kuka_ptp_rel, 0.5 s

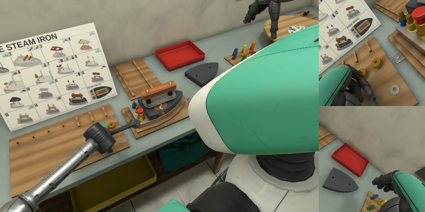R joints 108 101 -52 123 92 -96 32, 381 -416 303, 0 0 -100, 98 -20 0, 96, tips 15 -12 123, 21 106 124, 4 106 125, -13 107 122, -28 104 102. L joints 110 59 -111 126 49 -58 70, 498 145 16, 0 0 -100, -98 19 0, 4, tips 18 -33 106, 18 -59 109, 6 -44 68, -10 -41 60, -22 -40 54. Torso joints 171. Base. Camera 73 240 655, 53 -40 -75, -63 -78 -2

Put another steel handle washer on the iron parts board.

R: PTP_REL {A1 -0.05, A2 -0.07, A3 0.00, A4 -0.04, A5 -0.05, A6 0.00, A7 0.02}
L: PTP_REL {A1 -1.45, A2 -0.28, A3 -0.37, A4 -0.53, A5 -1.82, A6 0.71, A7 0.78}
L: GRIP(0.0)
